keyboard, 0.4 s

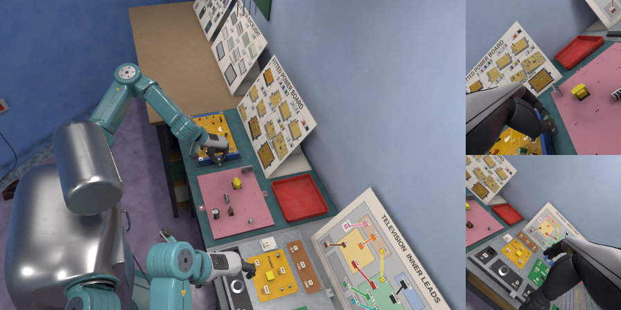R 4 796 296, 0 100 0, 96 0 28, 96, tips 15 -12 123, 21 106 124, 4 106 125. L -19 982 810, 5 100 1, -92 5 -40, 1, tips 15 -35 124, 16 -58 125, 7 -45 63. Base. Camera 1916, 3 76 65, 100 -3 0

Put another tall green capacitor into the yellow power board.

L> a3 r1 w49 q31 x1
